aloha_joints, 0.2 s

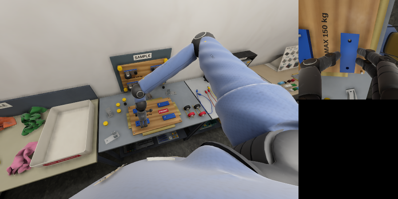R joints 88 22 -122 122 -61 -19 2, 507 -43 69, 0 2 -100, -100 -7 0, 41, tips 0 -31 176, 15 32 178, -15 31 178. Torso joints 857. Camera 131 -21 865, 60 -13 -79, -22 -98 0
[1.537, 0.381, -2.131, 2.137, -1.073, -0.324, 0.042, 0.27, 0.000, -0.031, 0.176, 0.015, 0.032, 0.178, -0.015, 0.031, 0.178, 0.857]

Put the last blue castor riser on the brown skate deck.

[1.530, 0.382, -2.133, 2.130, -1.070, -0.329, 0.035, 0.17, 0.000, -0.018, 0.172, 0.015, 0.022, 0.175, -0.015, 0.019, 0.175, 0.857]
